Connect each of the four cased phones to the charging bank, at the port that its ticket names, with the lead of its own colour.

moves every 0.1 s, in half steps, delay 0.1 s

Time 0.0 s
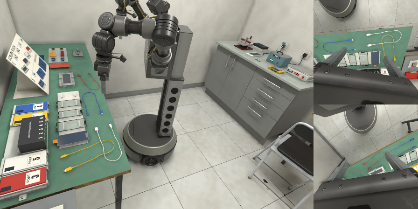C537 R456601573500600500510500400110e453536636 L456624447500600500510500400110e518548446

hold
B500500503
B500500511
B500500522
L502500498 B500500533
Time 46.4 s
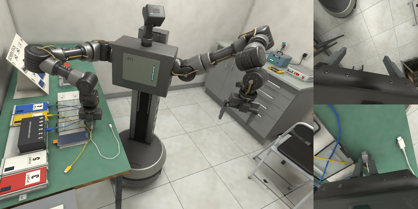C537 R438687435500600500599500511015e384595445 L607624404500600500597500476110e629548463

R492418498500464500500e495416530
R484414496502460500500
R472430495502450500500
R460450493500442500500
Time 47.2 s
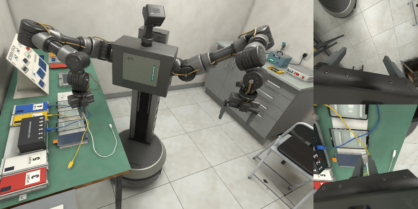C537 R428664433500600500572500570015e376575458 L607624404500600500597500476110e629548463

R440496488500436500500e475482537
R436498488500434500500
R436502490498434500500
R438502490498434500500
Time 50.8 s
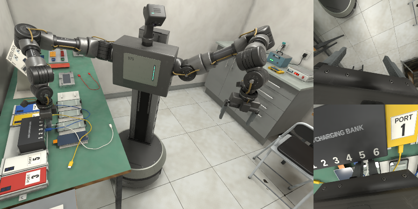C537 R388681425496600498459500591015e360586472 L608624405500600500597500476110e629548463

hold
R496502498500500502500
hold
R498500500500500500500 B500500500
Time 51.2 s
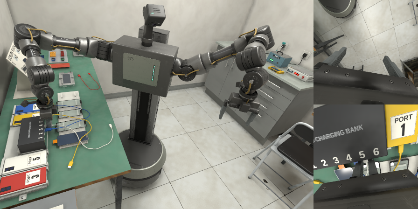C537 R388681425496600497459501591015e360586472 L607624404500600500597500476110e629548463

hold
hold
hold
R498502500500500500514
R498502500500500500503
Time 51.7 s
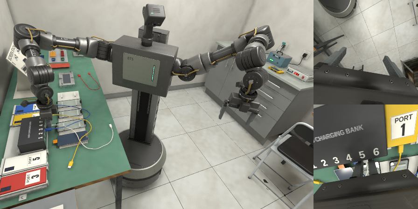C537 R388681425496600497459501591015e360586472 L607624404500600500597500476110e629548463

R498500500
R500486498500500502500
R500468498500500502516
R504440500500500498500
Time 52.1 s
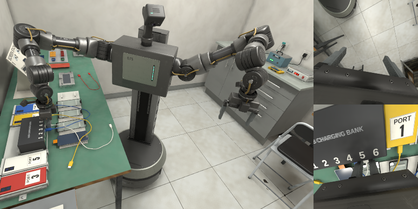C537 R387679424495600498459500591018e360585472 L607624404500600500597500476110e629548463

R506420500502498496500
R520424485504488496500
R539442463504474496500
R553470445502462498500e551470449
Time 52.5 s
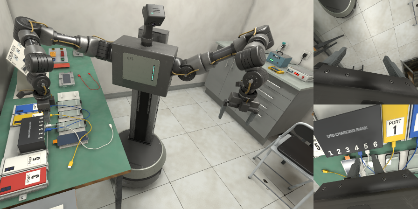C537 R390665423498600498454500589034e361578474 L607624405500600500597500476110e629548463

R560490434502454500500
R560500430500452500500
R560500430500452500500
R560500432500452500500
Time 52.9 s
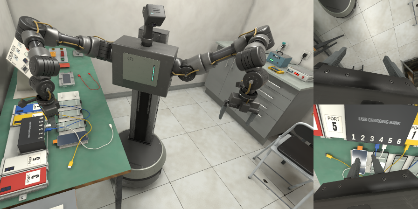C537 R402663409499600499429500571034e372574462 L607624404500600500597500476110e629548463

R562502432498452500500
R560508436498454498500
R558514438500454500500
R558522438500454500500
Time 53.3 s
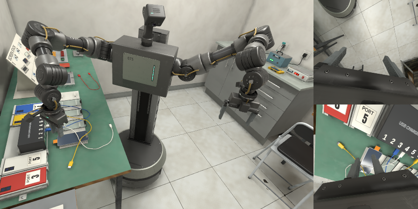C537 R414664396499600499410500544034e386574451 L607624404500600500597500476110e629548463

R558532436498454500500
R554542439498460500500
R547550445498464500500
R537546459500472500500
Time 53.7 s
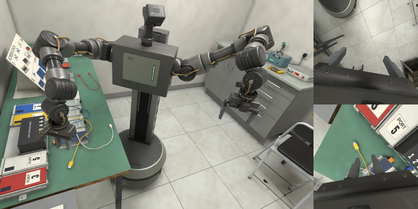C537 R425671383500600499401500515034e401579440 L607624404500600500597500476110e629548463

R525540471500478500500
R514528482498486500500
R508520488498492500500
R504510494
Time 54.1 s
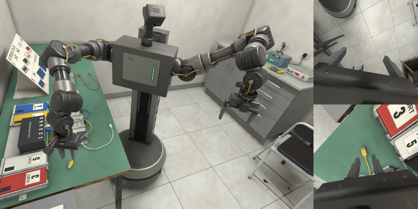C537 R430678378500600499400500501034e410585435 L607624404500600500597500476110e629548463

hold
hold
hold
R502510502
R502522502500498500500
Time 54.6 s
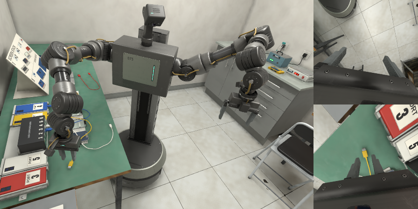C537 R430679377500600498400500500034e411587434 L607624404500600500597500476110e629548463

R504536502
R504540500500496500500
R502536500
R500528500
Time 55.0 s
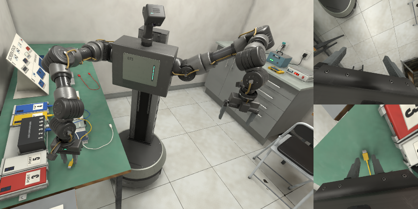C537 R431686377500600499400500498034e411591433 L607624404500600500597500476110e629548463

R500518502
R500512500500500500466
hold
hold
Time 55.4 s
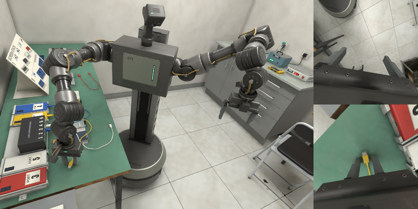C537 R431689377500600499400500498027e411593432 L607624404500600500597500476110e629548463

hold
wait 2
R498502500
R496488500
R496470502
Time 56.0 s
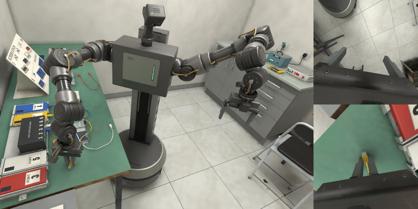C537 R431689377500600499400500498015e412593432 L607624404500600500597500476110e629548463

R496442502
R496420504500502500500
R492408510500508500500
R484410518500518500500
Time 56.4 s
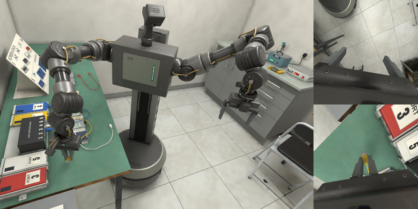C537 R430677378500600498400500499015e410587434 L607624404500600500597500476110e629548463

R471430527500536500500
R461452535500550500500
R457476541502558498500
R457488543502562498500
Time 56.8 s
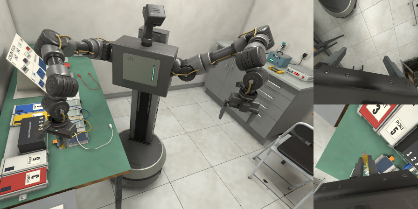C537 R424664384499600498403500525015e403577440 L607624404500600500597500476110e629548463

R459496545502562500500
R457500547500562502500e443500531
R455502547500562500500e447492535
R453504545500564500500e447494537
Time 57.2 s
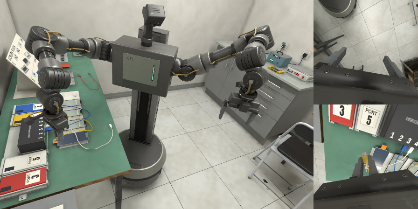C537 R416663393499600498423500564015e391577446 L607624404500600500597500476110e629548463

R451510545502564500500
R455520539502558500500
R465548523500538500500
R480572507500518500500
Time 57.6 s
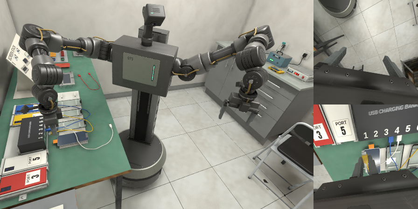C537 R406666401499600499455500589015e381578453 L607624404500600500597500476110e629548463

R490574498
R492558496
R492536498
R492518500
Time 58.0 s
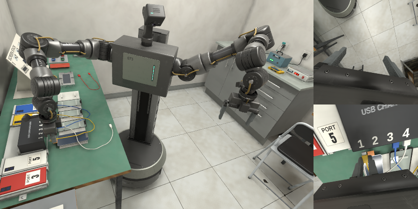C537 R404680401498600500459500591015e378587451 L607624404500600500597500476110e629548463

R494506500
hold
hold
hold
hold
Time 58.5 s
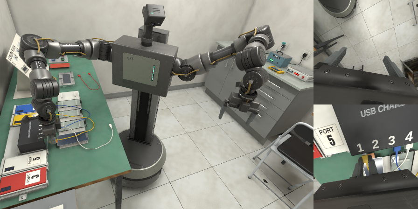C537 R403681401498600499459500591015e377589451 L607624404500600500597500476110e629548463

R498496500
R494496500
R490498498
R490500498
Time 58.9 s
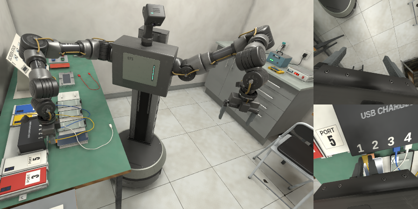C537 R402681401498600499459500591015e377588452 L607624404500600500597500476110e629548463

R490500496
R490500496
R490500496
R490500494
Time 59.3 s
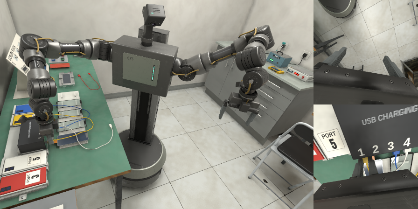C537 R401681400499600500459500591015e377589452 L607624404500600500597500476110e629548463

R486500494
R484502494
R484502494
R484502494
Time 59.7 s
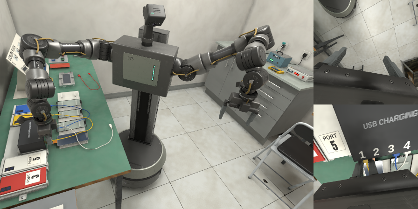C537 R399681399499600500459500591015e377589452 L608624404500600500597500476110e629548463

R482502494
R480502491
R476502489
R496502498500500500500
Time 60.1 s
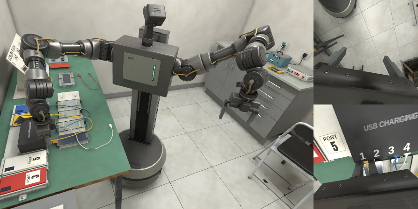C537 R399680399500600501459500591015e377589452 L608624405500600500597500476110e629548463

R496502498498502502500
hold
R496502500498500502500
hold
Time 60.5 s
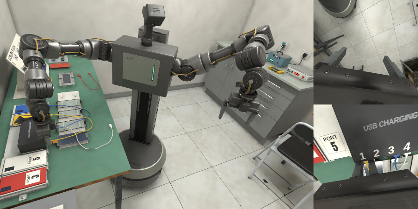C537 R399681399500600500459500591015e377589452 L607624404500600500597500476110e629548463

hold
R494502500500500502514
R494502500500502502503
R494498500
R498482498
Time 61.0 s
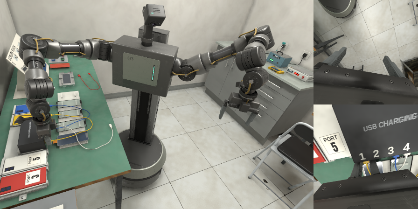C537 R398681399499600500459500591027e377589452 L607624404500600500597500476110e629548463

R500460498500500502510
R502430500
R512414506500504500500e506444516
R533428523500520500500e508442518
